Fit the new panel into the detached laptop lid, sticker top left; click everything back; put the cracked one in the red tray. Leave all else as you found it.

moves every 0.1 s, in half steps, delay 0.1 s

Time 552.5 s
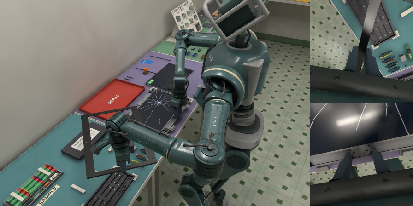C537 R531728524500600500548500588043e541647593 L469693405500600500473500596016e535639369

R500504500512500518500
R500506500508500515500
R500502500499502502500
R500498500493500488500
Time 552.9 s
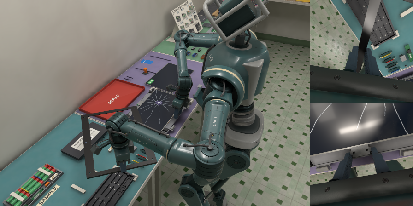C537 R531728524489599506548500588043e539647591 L469693405500600500473500596016e535639369

R500486500492500483500
R500472500491500487500
R500466500494500492500
R500468500
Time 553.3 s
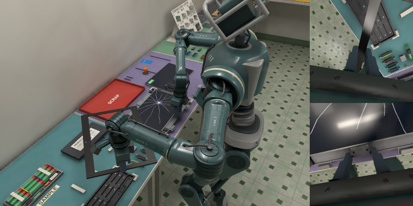C537 R531724524499600500548501588043e541644595 L469693405500600500473500596016e535639369

R500480500
hold
hold
hold
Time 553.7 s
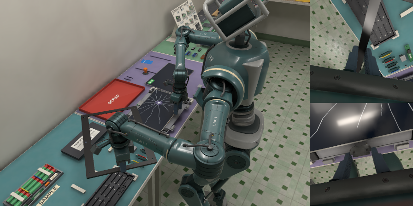C537 R531720524500600500548500588043e541643595 L469693405500600500473500596016e535639369

R506502510
R513502522
R524500542
R533500561
